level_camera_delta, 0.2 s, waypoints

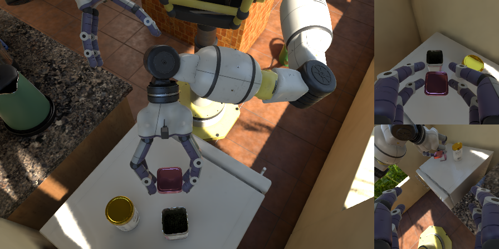R -211 676 697, 44 62 -65, -90 34 -28, 202, tips 29 -117 235, 29 116 235, -29 116 235, -29 -116 235. L -49 768 253, 4 73 -69, -100 0 -7, 69, tips 29 47 234, 29 -47 234, -29 -51 235, -29 51 235. Camera 933, 0 87 50, 100 0 0

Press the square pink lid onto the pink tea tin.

R500499500500500500500 L507485490500496500501t500500500i500500500m500518496r500482496
